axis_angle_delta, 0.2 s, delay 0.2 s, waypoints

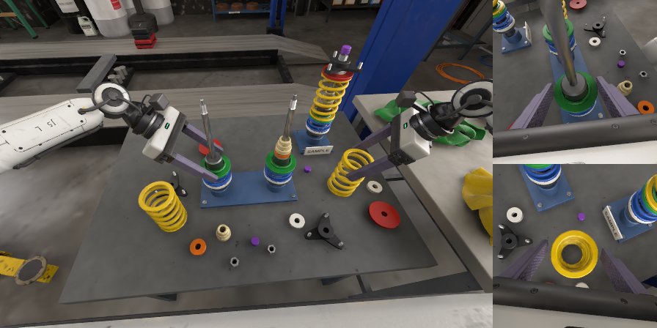R 472 -332 848, 21 36 -91, 87 -50 0, 102. L 476 60 866, -9 -70 -71, -99 13 0, 83. Base. Head -3 52. Camera 145 -5 1281, 61 -4 -79, -6 -100 0

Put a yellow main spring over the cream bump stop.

right position: 0.0 0.0 0.3; rotation: 0.99 -0.14 0.00 0.5; gripper: 7.1
left position: 0.0 0.0 0.0; rotation: 0.20 0.18 0.96 0.9; gripper: 7.4
base: 0.0 0.0 0.0
head: -0.3 -0.2
